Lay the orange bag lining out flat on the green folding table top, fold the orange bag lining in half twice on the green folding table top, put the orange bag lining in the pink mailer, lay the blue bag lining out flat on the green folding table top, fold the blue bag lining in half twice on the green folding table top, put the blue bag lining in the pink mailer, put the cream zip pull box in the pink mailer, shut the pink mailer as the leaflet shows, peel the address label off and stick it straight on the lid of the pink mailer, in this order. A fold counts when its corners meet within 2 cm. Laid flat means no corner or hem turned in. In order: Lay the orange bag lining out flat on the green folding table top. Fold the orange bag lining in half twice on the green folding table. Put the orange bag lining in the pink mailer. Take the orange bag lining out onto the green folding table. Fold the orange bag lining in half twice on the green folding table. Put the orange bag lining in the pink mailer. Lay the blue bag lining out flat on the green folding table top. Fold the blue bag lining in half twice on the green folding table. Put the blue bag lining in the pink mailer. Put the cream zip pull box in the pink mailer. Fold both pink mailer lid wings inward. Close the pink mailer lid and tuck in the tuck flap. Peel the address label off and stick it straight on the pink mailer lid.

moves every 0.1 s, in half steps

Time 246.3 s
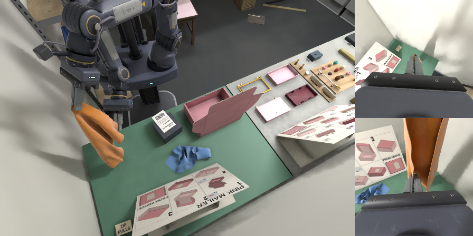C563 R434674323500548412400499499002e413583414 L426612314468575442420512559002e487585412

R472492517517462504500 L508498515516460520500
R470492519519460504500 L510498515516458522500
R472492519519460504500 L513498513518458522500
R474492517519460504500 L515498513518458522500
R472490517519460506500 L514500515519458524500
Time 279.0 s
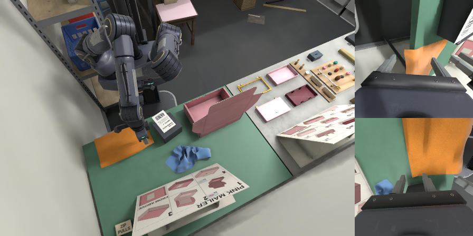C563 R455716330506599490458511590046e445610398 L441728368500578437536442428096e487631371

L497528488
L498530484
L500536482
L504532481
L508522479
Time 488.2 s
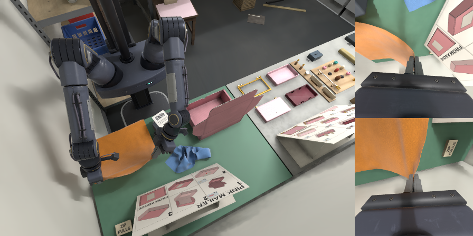C563 R413702276488594467543475413002e413603360 L470699302450574455543476413002e492609392

hold
hold
hold
hold
hold
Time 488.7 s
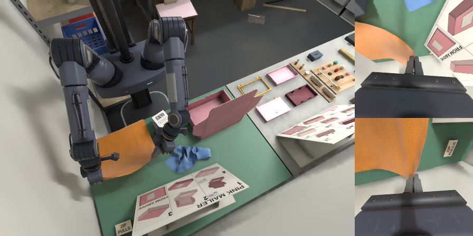C563 R413702276488594467543475413002e413603360 L470699302450574455543476413002e492609392

hold
hold
R506490489 L506490489
R512482475 L514484476
R517478468 L517480468
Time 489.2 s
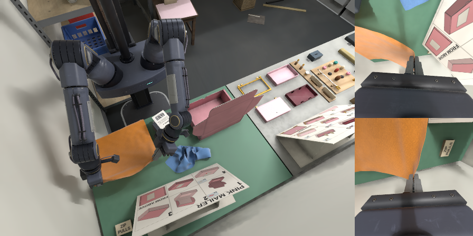C563 R414700272488594467543475413002e414604359 L472697298450574455543477413002e492611391

R517476468 L517480468
R515478470 L515478470498500500500
R514478472 L514482474
R509486483 L511488483
hold
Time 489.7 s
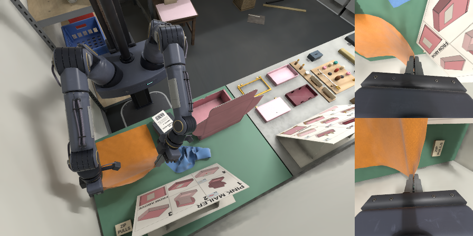C563 R418696266488594468543476413002e414607356 L475693292450574455543476413002e492615388

hold
hold
hold
hold
hold
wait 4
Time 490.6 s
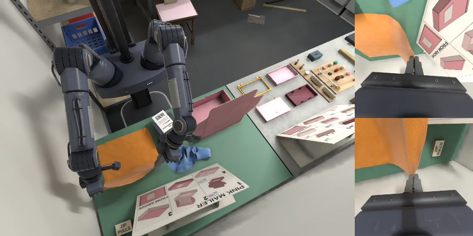C563 R418696266488594467543475413002e414608356 L475693292450574455543476413002e492615388

R490496525494500497500 L493498517495500495500
R480492550488500496500 L486498536491500493500
R469488570485500494500 L475496557487498490500
R464490578485500494500 L469496570488498488500
R461498581485500494500 L464502578488498488500
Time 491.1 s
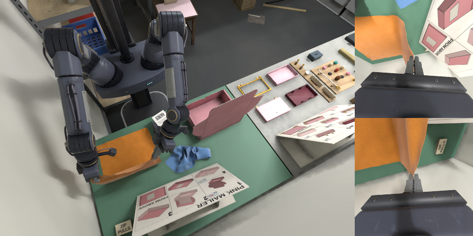C563 R412695278492591459541465416002e410596366 L470693302456573448542466416002e492605396

R464504579485500494500 L466508580488498488500
R464514577485500492500 L466518580488498486500
R464520576483500491500 L464522578486496484500
R465526570483500491500 L465530574488496484500
R470528562485500492500 L471534569490496484500e592540510
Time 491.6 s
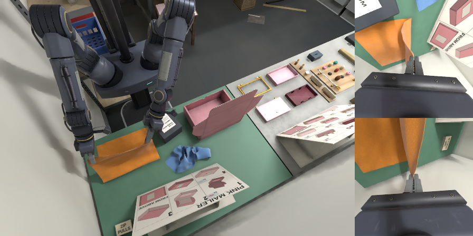C563 R403699297498584446539451422002e403587377 L461698321466572439539452421002e502599407

R473534559485500494500 L474538563488494484500e588558495
R473538557483500493500e489508482 L473540559486494484500e564564479
R471546556483500493500e490518462 L471544556486494484500
R472550552483502491500e496530443 L472550554487492482500
R479550545485500492500 L477550545488492484500
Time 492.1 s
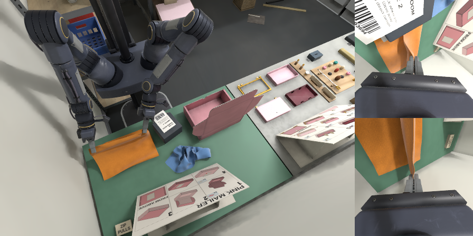C563 R396710311503576435535438430002e401590371 L454709336480569430535439429002e516614401

R482546538485500492500 L482546538490492486500
R485544530487500494500 L487546532490492486500
R488544526487500494500 L488546528490490484500
R490542523487500494500 L490546525492490485500
R491542521487500494500 L490542523492492487500
